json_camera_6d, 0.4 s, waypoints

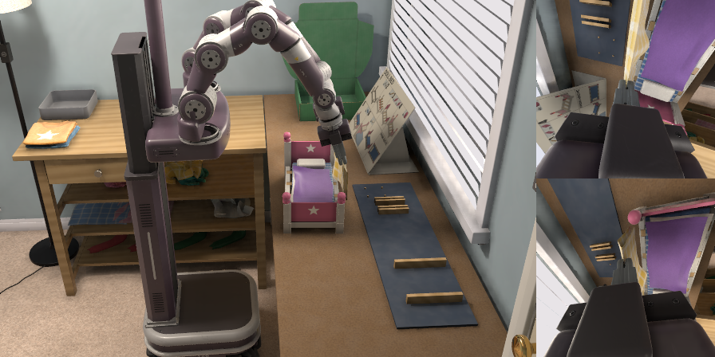R 230 -59 1862, 30 83 47, -95 25 17, 2. L 227 -148 2014, 29 84 46, -96 25 16, 2. Base. Camera 1876, -2 -86 -50
{"right": {"position": [0.230, -0.059, 1.862], "rotation": [-0.023, 0.500, -0.866, -0.953, 0.250, 0.169], "gripper": 0.002}, "left": {"position": [0.227, -0.148, 2.014], "rotation": [-0.017, 0.486, -0.874, -0.956, 0.249, 0.157], "gripper": 0.002}, "base": [0.000, 0.000, 0.000]}

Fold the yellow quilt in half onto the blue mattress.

{"right": {"position": [0.230, -0.058, 1.861], "rotation": [-0.024, 0.498, -0.867, -0.952, 0.252, 0.172], "gripper": 0.002}, "left": {"position": [0.228, -0.146, 2.015], "rotation": [-0.018, 0.486, -0.874, -0.955, 0.250, 0.158], "gripper": 0.002}, "base": [0.000, 0.000, 0.000]}
